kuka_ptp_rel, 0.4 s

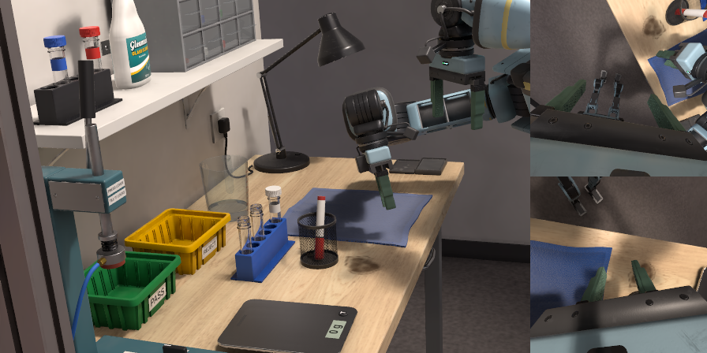R joints 93 41 -54 101 -89 101 -101, 495 -185 106, -7 30 -95, 39 88 25, 45. L joints 151 5 -95 78 127 -97 74, 431 -30 315, 0 0 -100, 0 -100 0, 110. Torso joints 433. Camera 1311 1152 702, -35 -88 -32, -91 40 -8

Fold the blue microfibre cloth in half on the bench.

R: PTP_REL {A1 3.73, A2 -0.85, A3 -10.88, A4 4.24, A5 -5.19, A6 -0.41, A7 -7.07}
L: PTP_REL {A1 -0.20, A2 0.04, A3 -0.09, A4 0.08, A5 -0.06, A6 0.12, A7 -0.03}
SET_torso({t1 0.9})
